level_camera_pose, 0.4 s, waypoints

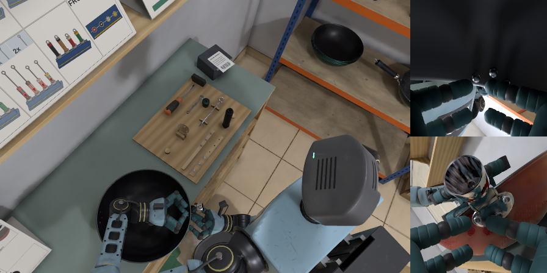R 25 1024 211, -95 -33 -1, -21 59 78, 13, tips 19 -14 109, 19 15 109, -19 14 109, -19 -14 109. L 33 988 230, 98 19 7, -11 20 97, 11, tips 18 14 109, 19 -13 109, -19 -14 109, -19 14 109. Base. Camera 1090, 8 88 46, 100 -9 0
R506756303405467499479559578013t500500500i500500500m500500500r500500500 L508747308598519507489520597011t500500500i500500500m500500500r500500500 B500500500

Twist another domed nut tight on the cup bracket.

R509757305406467497482545588013t500501500m500499500 L504749312589529534459584537011r500501500
